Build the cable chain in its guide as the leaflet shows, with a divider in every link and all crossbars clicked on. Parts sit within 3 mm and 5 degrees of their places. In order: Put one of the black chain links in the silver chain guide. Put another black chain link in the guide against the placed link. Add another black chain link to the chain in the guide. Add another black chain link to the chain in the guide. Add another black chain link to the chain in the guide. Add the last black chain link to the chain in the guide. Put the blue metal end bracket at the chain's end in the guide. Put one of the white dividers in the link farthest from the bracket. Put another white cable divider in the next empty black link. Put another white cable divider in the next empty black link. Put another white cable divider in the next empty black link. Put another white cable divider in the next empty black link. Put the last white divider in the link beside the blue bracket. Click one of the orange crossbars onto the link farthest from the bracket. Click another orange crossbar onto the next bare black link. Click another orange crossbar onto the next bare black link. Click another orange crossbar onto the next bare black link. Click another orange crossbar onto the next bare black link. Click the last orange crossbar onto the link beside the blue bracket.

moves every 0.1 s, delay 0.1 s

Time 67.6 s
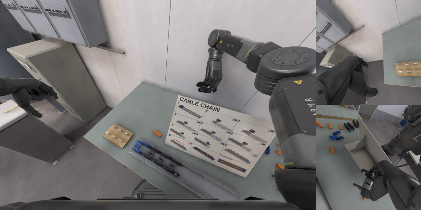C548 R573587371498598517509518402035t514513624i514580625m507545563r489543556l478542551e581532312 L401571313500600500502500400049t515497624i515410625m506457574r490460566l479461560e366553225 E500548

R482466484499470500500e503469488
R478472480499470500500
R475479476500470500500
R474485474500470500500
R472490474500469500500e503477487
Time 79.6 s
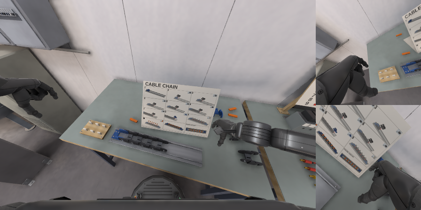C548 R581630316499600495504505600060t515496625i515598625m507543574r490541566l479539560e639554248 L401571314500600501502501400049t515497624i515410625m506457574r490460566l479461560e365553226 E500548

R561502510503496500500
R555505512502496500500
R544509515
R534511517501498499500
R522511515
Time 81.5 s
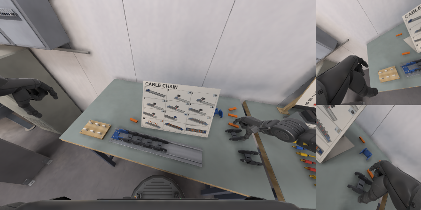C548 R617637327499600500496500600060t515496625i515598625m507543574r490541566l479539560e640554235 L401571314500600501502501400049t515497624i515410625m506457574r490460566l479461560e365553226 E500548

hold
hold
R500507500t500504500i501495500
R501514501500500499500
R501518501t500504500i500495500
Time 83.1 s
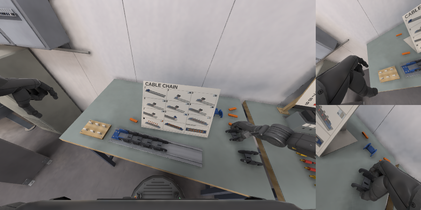C548 R618648327500600500496500600038t515509625i515579626m507543574r490541566l479539560e640555242 L401571314500600501502501400049t515497624i515410625m506457574r490460566l479461560e365553226 E500548

Rt501518498i502481497m500500497r500500497l500501498
Rt502530495i504469492l501500497
Rt502533494i504468491m500500497l501501497
Rt502535492i504466490m500500497r500500497l501501497
Rm500500497
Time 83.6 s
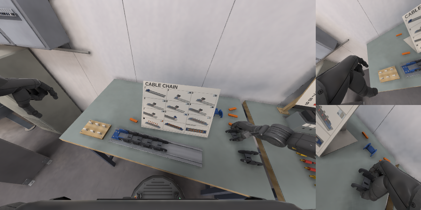C548 R618648327500600500496500600035t515511625i516577625m507543571r490540563l479539557e640555242 L401571314500600501502501400049t515497624i515410625m506457574r490460566l479461560e365553226 E500548

Rm500500497r500500497l500500498
R500497500t503534492m500500497r500500497l500500498
R500493500
R500488501m500500497r500501497l500501498
R500484501
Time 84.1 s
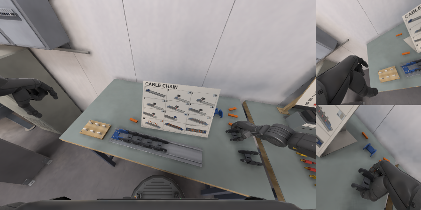C548 R618647327500600500496500600034t515511624i517577625m507543567r491540559l479540554e640555241 L401571314500600501502501400049t515497624i515410625m506457574r490460566l479461560e365553226 E500548

R500478501
R500473500m500501498r499501499l500501498
R499471501
R499474500
R500480501t504534492m500501499r500501499
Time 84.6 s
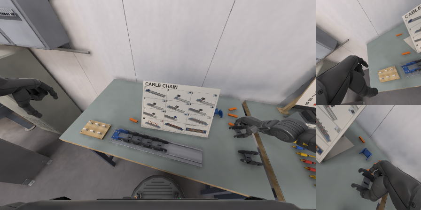C548 R618636327500600500496500600035t515511624i517577625m507544563r490542557l478542551e640554235 L401571314500600501502501400049t515497624i515410625m506457574r490460566l479461560e365553226 E500548

R500487501
R500494501
hold
hold
R493501502
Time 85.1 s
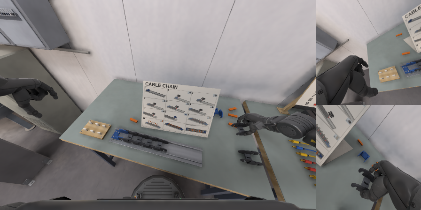C548 R618630327500600500496500600035t516511624i517577625m507545563r490543556l478542551e640554232 L401571314500600501502501400049t515497624i515410625m506457574r490460566l479461560e365553226 E500548

R485501503
R473495505
R463487506
R452478508500502500500
R446473508500505500500
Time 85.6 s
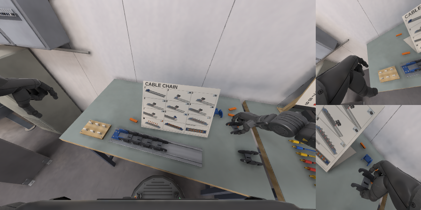C548 R607628328500600500496500600035t516511624i517577625m507545563r490543556l478542551e640554237 L401571314500600501502501400049t515497624i515410625m506457574r490460566l479461560e365553226 E500548

R443471508499509499500
R443470508499512499500e493492553 Le499500500
R443470508500514499500e486487561
R444471507500514499500
R442473504499512499500
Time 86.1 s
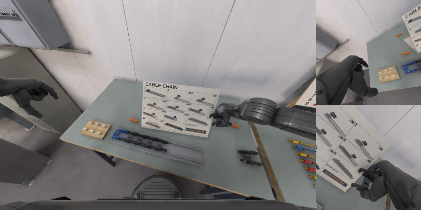C548 R576612331501600500515500599035t516511624i517577625m507545562r490543556l478542551e635549266 L401571314500600501502501400049t515497624i515410625m506457574r490460566l479461560e365553226 E500548

R440474501499510500500t504534493
R440479495499506500500
R440485488e455484556
R444497477
R449510468500500500500
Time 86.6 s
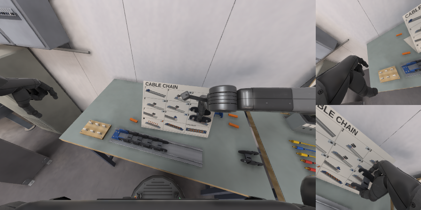C548 R549602329502600499527500596035t517511624i517577625m507545562r490543556l478542551e619543291 L401571313500600500502500400049t515497624i515410625m506457574r490460566l479461560e365553226 E500548

R455524464
R459533466e444513538
R467540472e444512530
R474542479e449508523
R480540484e457516517
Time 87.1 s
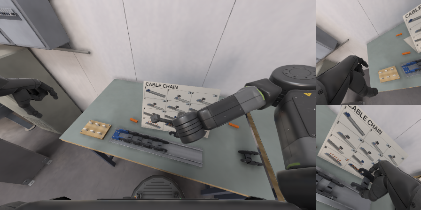C548 R524617312502600499527500596035t518511624i517577625m507545562r490543556l478542551e585548314 L401571314500600500502500400049t515497624i515410625m506457574r490460566l479461560e366553226 E500548

R485533488e469520510
R490525491
R494519494
R497512497
R499507499
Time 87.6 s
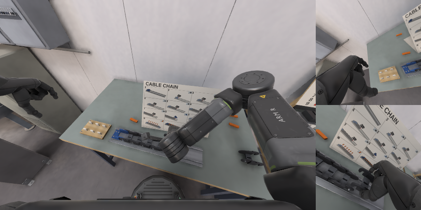C548 R518631307502600499527500596035t518511624i517577625m507545562r490543556l478542551e575556317 L401571313500600501502501400049t515497624i515410625m506457574r490460566l479461560e366553226 E500548

R500503500
R501501499
hold
Rt501535492
hold
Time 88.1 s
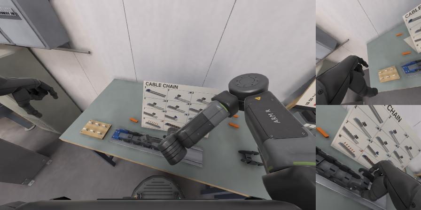C548 R517633306502600499527500596035t518511624i517577625m507545562r490543556l478542551e574557317 L401571314500600501502501400049t515497624i515410625m506457574r490460566l479461560e366553226 E500548

hold
hold
hold
R502499500
hold
R502500500
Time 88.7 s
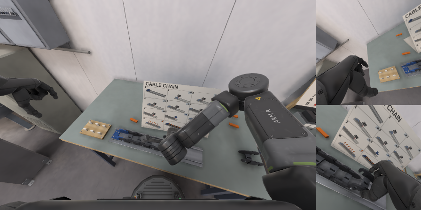C548 R517633306502600499527500596035t517511624i517577625m507545562r490543556l478542551e575557317 L401571313500600500502501400049t515497624i515410625m506457574r490460566l479461560e366553226 E500548

hold
hold
hold
R501503500
R501508500500499499500
R501511499
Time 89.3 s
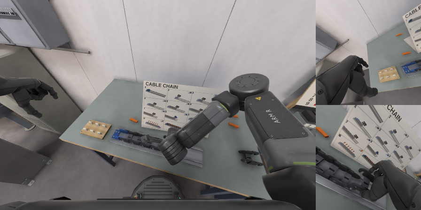C548 R518634306502600499527500596035t517511624i517577625m507545562r490543556l478542551e575557316 L401571313500600501502501400049t515497624i515410625m506457574r490460566l479461560e366553226 E500548

R501511500
R501511500
R501512500
R501512499
R501512500
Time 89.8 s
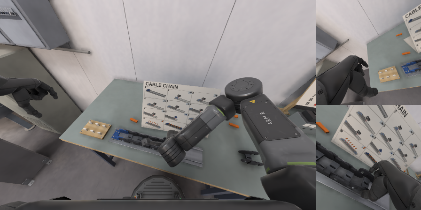C548 R518640306503600499526500597035t517511624i517577625m507545562r490543556l478542551e573561316 L401571313500600501502501400049t515497624i515410625m506457574r490460566l479461560e366553226 E500548

R501512500
R501510500
R501508500
R501506500
hold
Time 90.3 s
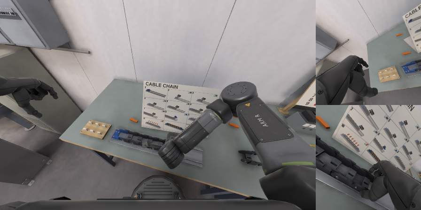C548 R518646306503600499526500597035t517511624i517577625m507545562r490543556l478542551e573565316 L401571313500600501502501400049t515497624i515410625m506457574r490460566l479461560e366553226 E500548

hold
R501500500t502526496i501474494
Rt500509500i500491499
Rt500499500i501500500
Rt500499500i501501500
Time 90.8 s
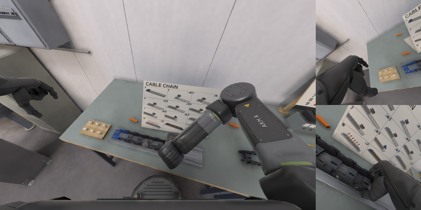C548 R518647306503600499526500597037t516509625i516578625m507545562r490543556l478542551e572565316 L401571314500600501502501400049t515497624i515410625m506457574r490460566l479461560e366553226 E500548

Rt500499500i501502500
Rt500499500i500502500
Rt500496499i500505500m500499502r500499501l500499501
Rt499492500i499511500m500499506r500497503
Rt499489500i499515500r500498506l501498505
Rt499491500i499512500m500500506r500499504l500499504
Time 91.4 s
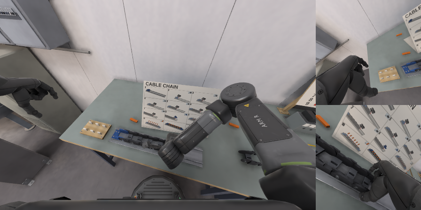C548 R518647306503600499526500597052t516501624i516591626m507544567r490540559l478541552e572566316 L401571314500600501502501400049t515497624i515410625m506457574r490460566l479461560e366553226 E500548

Rm500500506r500500503l501498504
Rr500500502l500499505
Rm500500503r500500502
Rr500500502
R501497500m500500501r500500502
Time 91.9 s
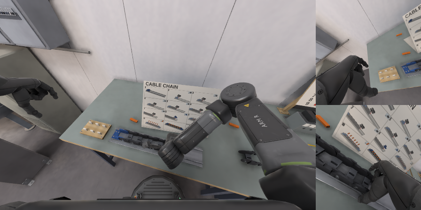C548 R518647306503600499526500597059t515496624i515597626m507544573r490540563l478539559e572566316 L401571314500600501502501400049t515497624i515410625m506457574r490460566l479461560e366553226 E500548

R501490500r500500502
R501482500r500500502
R504471500
R509462502
R524458508
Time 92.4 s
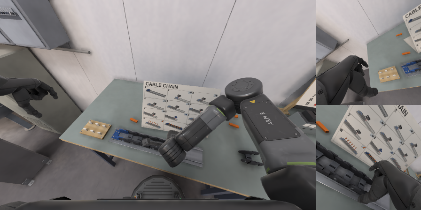C548 R519636307503600499526500597059t515496624i515597626m507544574r490540566l478539560e576558316 L401571313500600500502500400049t515497624i515410625m506457574r490460566l479461560e366553226 E500548

R540459513
R553466517500499501500
R558475518
R561482520
R561487520
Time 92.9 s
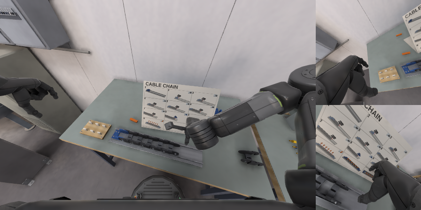C548 R544620316502600499525500597059t515496624i515597626m507544574r490540566l478539560e609541299 L401571314500600501502501400049t515497624i515410625m506457574r490460566l479461560e365553226 E500548

R561489520500499500500e564504430
R561489520e556517425
R563490520e543519427
R564491520501499500500
R563490521
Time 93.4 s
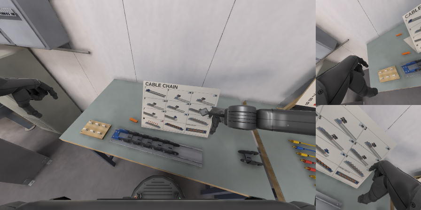C548 R572615325502600499524501597059t515496624i515597626m507544574r490540566l478539560e633545271 L401571314500600501502501400049t515497624i515410625m506457574r490460566l479461560e365553226 E500548

R562490521
R562489522500499500500
R562489521
R563491519
R562493515501499500500
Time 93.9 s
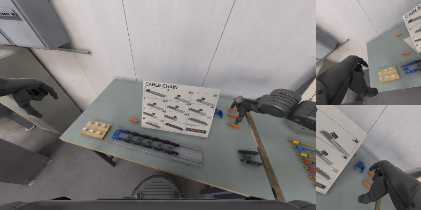C548 R608610337501600499522501597059t515496624i515597626m507544574r490540566l478539560e640552245 L401571314500600501502501400049t515497624i515410625m506457574r490460566l479461560e365553226 E500548

R562499504
R558507490500499500500
R539518470e498517461
R520526454e495523449
R501530445501499500500e490525443
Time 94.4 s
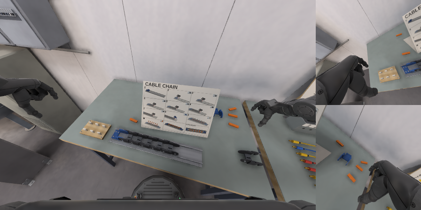C548 R631616328500600500521500598059t515496624i515597626m507544574r490540566l478539560e639559228 L401571313500600500502500400049t515497624i515410625m506457574r490460566l479461560e365553226 E500548

R491530444e487514445
R487529448e486504451
R488527453e486495458
R490524461e487493467
R492521468e490489474
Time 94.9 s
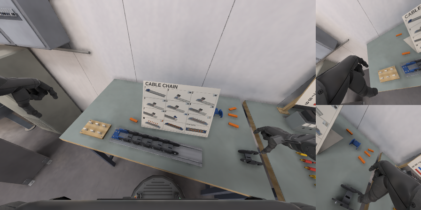C548 R627631303500600501520499598059t515496624i515597626m507544574r490540566l478539560e633561204 L401571314500600501502501400049t515497624i515410625m506457574r490460566l479461560e365553227 E500548

R494516476499499501500e494487484
R495512483
R497508492
R499506497500500500500
hold
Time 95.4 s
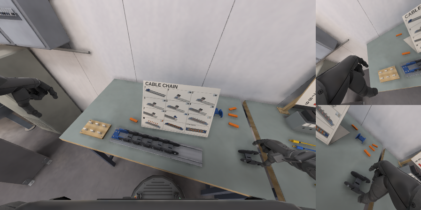C548 R625636295500600500519500598059t515496624i515597626m507544574r490540566l478539560e631558199 L401571314500600501502501400049t515497624i515410625m506457574r490460566l479461560e365553227 E500548

R500502501
hold
hold
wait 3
R499500502
hold
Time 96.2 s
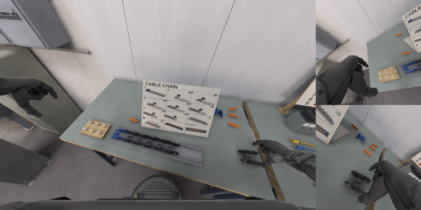C548 R625637294500600500519500598059t515496624i515597626m507544574r490540566l478539560e631558199 L401571314500600501502501400049t515497624i515410625m506457574r490460566l479461560e365553227 E500548

hold
hold
R500506501t500506500i500496500
R500514501
R500519501t500506500i500496500
R500519501499501500500t500506500i500496500
